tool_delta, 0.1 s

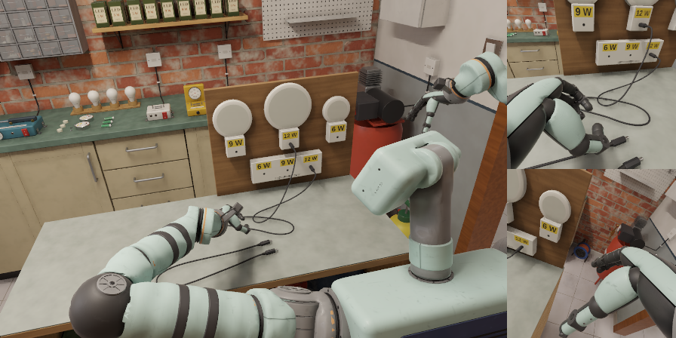R 420 398 897, -38 93 0, 0 0 100, 81, tips 13 -10 103, 18 89 104, 3 90 105. L -52 591 744, 67 70 26, 35 1 -94, 13, tips 14 -21 90, 15 -57 92, 5 -37 63. Base. Camera 677, -3 50 87, 100 6 0

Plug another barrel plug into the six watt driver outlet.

R500500500 L509501529500500500500t500500500i500500499m500499500 B500500500
